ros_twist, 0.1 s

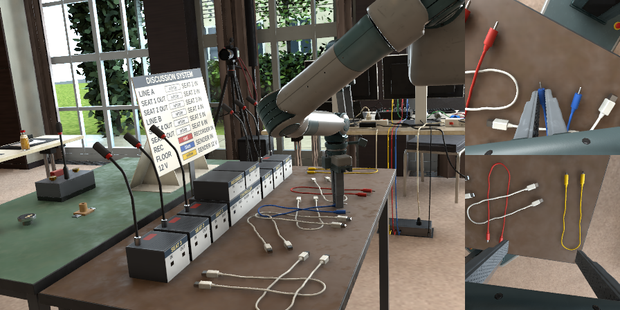R 381 -449 238, -10 0 -99, 0 -100 0, 128. L 354 -116 13, 0 0 -100, -56 83 0, 12. Base. Camera 46 1338 516, 41 -89 -21, -91 -40 -8

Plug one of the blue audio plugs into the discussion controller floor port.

right_twist: {linear: {x: 0.000, y: 0.000, z: 0.000}, angular: {x: 0.00, y: 0.00, z: 0.00}}
right_gripper: {position: 0.128}
left_twist: {linear: {x: -0.087, y: -0.058, z: 0.118}, angular: {x: 0.00, y: 0.00, z: 0.00}}
left_gripper: {position: 0.000}
cmd_vel: {linear: {x: 0.000, y: 0.000}, angular: {z: 0.00}}
